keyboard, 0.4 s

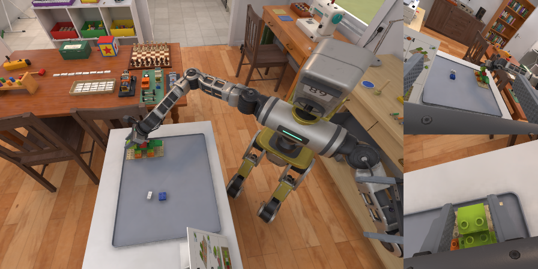R -356 778 549, -70 71 -9, -13 0 99, 41. L 389 439 137, -99 7 14, 11 -32 94, 110. Base. Camera 869, 1 79 61, 100 -2 0

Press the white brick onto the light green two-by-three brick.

R> d3 r32 s6
